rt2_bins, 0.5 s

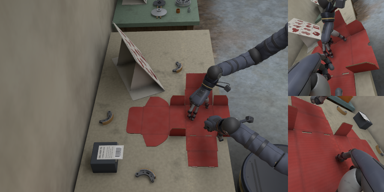R 549 -37 15, 3 1 -100, 71 70 3, 96, tips 16 -11 123, 23 104 125, 6 106 125, -10 40 66, -21 39 60. L 488 153 81, 4 -9 -99, -39 91 -10, 30, tips 16 -16 107, 16 -78 108, 6 -43 74, -10 -40 66, -21 -39 60. Base. Camera 666 1131 1251, 10 -72 -69, -100 -7 -7

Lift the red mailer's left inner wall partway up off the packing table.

0 128 128 128 128 128 128 0 127 128 128 128 128 128 128 128 129 128 128 128 128 128 128 179 202 105 128 128 128 175 128 128 128 128 128 128 128 128 128 128 128 128 128 128 128 128 128 128
